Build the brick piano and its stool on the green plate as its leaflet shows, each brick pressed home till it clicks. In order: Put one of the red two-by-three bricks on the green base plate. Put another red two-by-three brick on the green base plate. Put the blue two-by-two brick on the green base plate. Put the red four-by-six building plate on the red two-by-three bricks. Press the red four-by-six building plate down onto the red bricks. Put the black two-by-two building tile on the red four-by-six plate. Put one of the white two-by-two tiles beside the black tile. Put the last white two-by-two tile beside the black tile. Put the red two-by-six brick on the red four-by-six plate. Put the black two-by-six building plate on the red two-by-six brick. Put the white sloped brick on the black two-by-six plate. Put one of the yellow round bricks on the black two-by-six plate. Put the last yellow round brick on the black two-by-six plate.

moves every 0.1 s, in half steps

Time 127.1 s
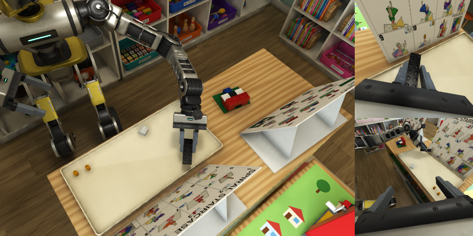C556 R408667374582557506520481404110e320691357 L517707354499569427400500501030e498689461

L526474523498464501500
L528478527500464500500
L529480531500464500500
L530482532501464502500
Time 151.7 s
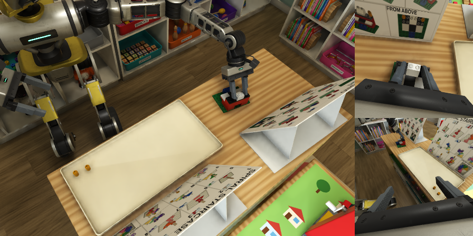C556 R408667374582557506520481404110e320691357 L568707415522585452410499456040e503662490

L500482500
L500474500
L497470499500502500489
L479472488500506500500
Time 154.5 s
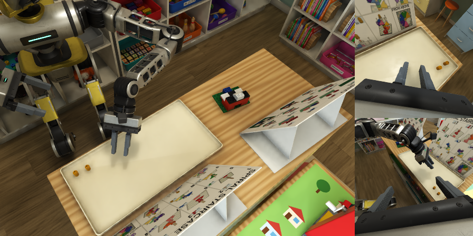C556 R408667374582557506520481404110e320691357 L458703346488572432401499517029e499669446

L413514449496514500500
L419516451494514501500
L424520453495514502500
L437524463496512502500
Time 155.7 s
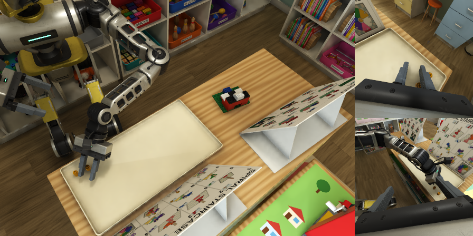C556 R408667374582557506520481404110e320691357 L434714331477569431405500532029e488676428

L498496510500492500500
L496494521500484500500
L493492534503478501500
L492492541503474501500
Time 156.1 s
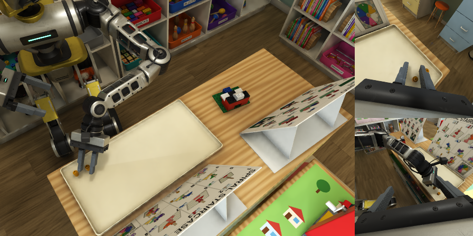C556 R408667374582557506520481404110e320691357 L432712337486569429402500519029e488677429

L494498540500474500500
L495504533500478500500
L497506519
L498506505
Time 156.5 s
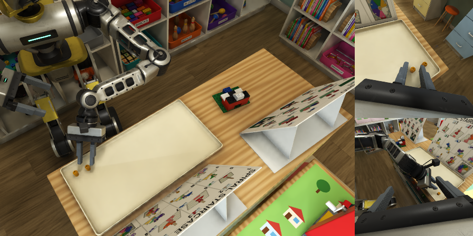C556 R408667374582557506520481404110e320691357 L432713343495569428400500507029e488679430

L500506500502500499500
hold
L500502500
L500502500
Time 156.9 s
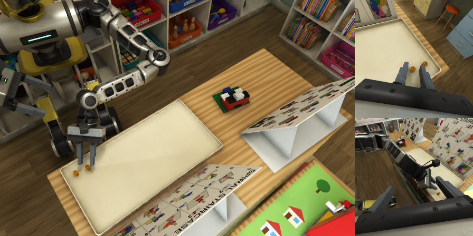C556 R408667374582557506520481404110e320691357 L432714343495570429400500507029e488679430

hold
hold
L498514495
L496526491500498500500
L497528493
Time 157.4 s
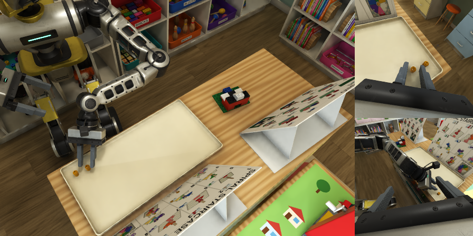C556 R408667374582557506520481404110e320691357 L431717341495570429400500506029e487681429

L498522496
L500514500
hold
hold
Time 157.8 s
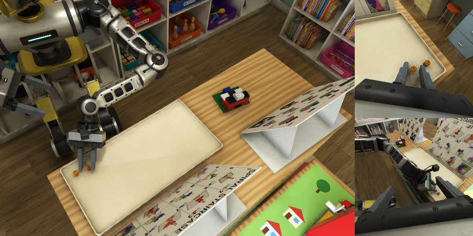C556 R408667374582557506520481404110e320691357 L431720341495570429400500506029e486683430

L502498499500500500490
hold
L500500500
hold
hold
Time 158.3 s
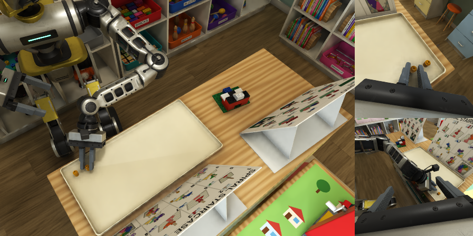C556 R408667374582557506520481404110e320691357 L431720341496570429400500506019e486683430

L500500500500500500481
hold
hold
hold
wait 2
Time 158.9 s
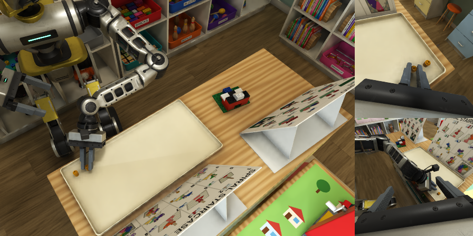C556 R408667374582557506520481404110e320691357 L431720341496570429400500506014e486683430

L500490500
L500478500
L500470500
L503464503500498500500e505476496
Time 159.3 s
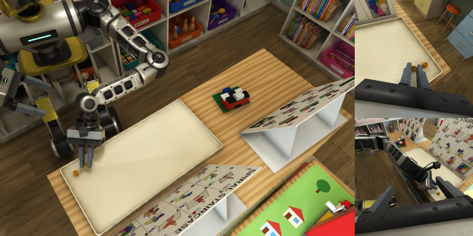C556 R408667374582557506520481404110e320691357 L431715341496570429400500506014e487681429

L519458509500490500500e510474502
L539454518500478500500e516478510
L563458528500468500500e523480522
L585464538500464500500
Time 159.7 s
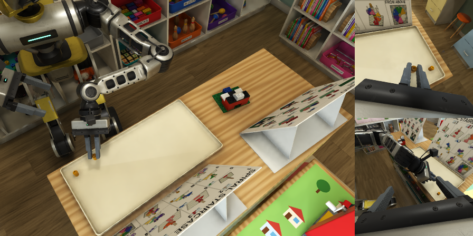C556 R408667374582557506520481404110e320692357 L442705346509570429401500487014e490676432

L598470546500462500500
L601474549500462500500
L601478549500462500500
L602482550500462500500e527482554
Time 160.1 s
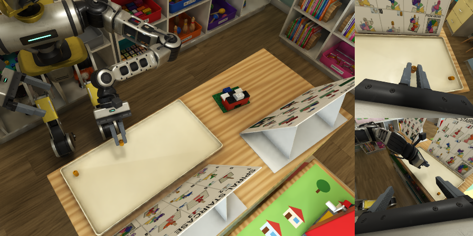C556 R408667374582557506520481404110e320691357 L464700357528569434409499460014e497673443

L600486551502462499500e524482553
L602488550502462499500e519488551
L602490550500462500500e518486555
L601490553500460500500
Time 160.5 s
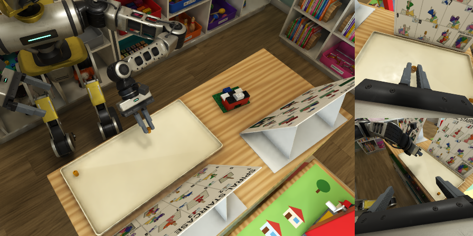C556 R408667374582557506520481404110e320692357 L487697369546570445424499435014e502669456

L601490553500460500500
L601492553500462500500
L601494553500462500500
L599496554500462500500
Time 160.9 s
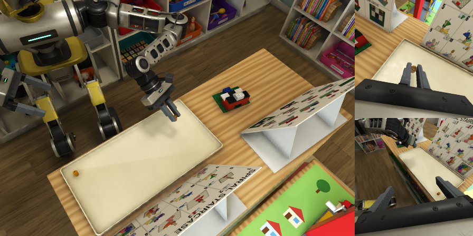C556 R408667374582557506520481404110e320691357 L509695381560570461447499415014e504667467

L599496554502462499500
L599496554502462499500
L599496554500462500500
L598498557500462500500
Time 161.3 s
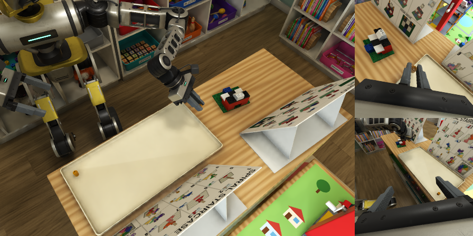C556 R408667374582557506520481404110e320691357 L531695393568570481473499404014e505666474

L597500555500462500500e500490515
L597502555499462498500
L592504553499462498500
L584510550500464500500
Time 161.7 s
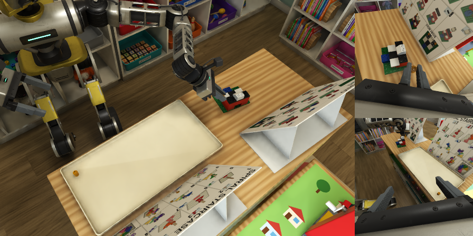C556 R408667374582557506520481404110e320691357 L550695404571570499499499400014e505665476

L568514539500468500500
L551520530500474500500
L527526516502486499500
L509526505
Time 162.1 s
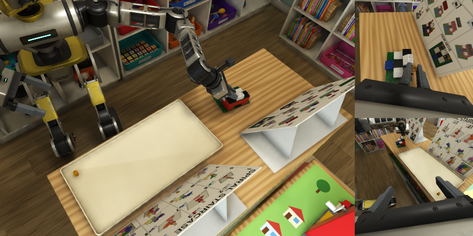C556 R408667374582557506520481404110e320691357 L561700411570570513518500402014e504666474

L499518498499500498500
L499510498
hold
L500502500
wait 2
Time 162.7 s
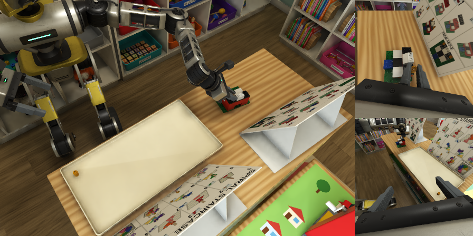C556 R408667374582557506520481404110e320691357 L561703411570570512518499402014e504667474

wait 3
L496506502501498502500
L495512502
L498514501
L500510500
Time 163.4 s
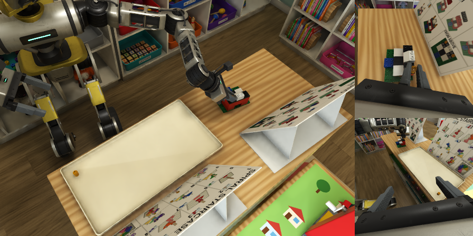C556 R408667374582557506520481404110e320691357 L561705411570570513519500402014e504668474

L500506500
L500506500
hold
L499504503
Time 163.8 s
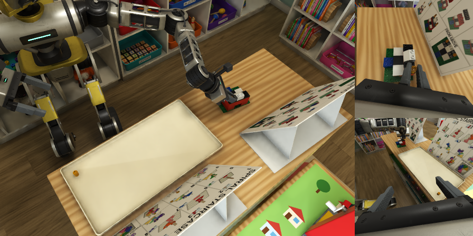C556 R408667374582557506520481404110e320691357 L561706411570570513519500402014e504668474

L498504501
L499502498
L501504497
L503504497
